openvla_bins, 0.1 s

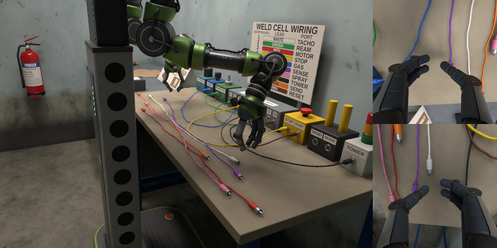R 184 61 841, -2 93 37, 78 -22 58, 22, tips 0 -20 146, 12 19 147, -12 19 147. L -62 -184 1449, 6 93 37, -99 9 -9, 21, tips 0 20 146, 12 -19 147, -12 -19 147. Base. Camera 436, 2 -93 -37

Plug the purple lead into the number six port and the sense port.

122 137 123 128 136 132 44 128 128 128 128 128 128 128 128 128 120 132 135 127 120 128 43 128 128 128 128 128 128 128 128 128 128 128 128
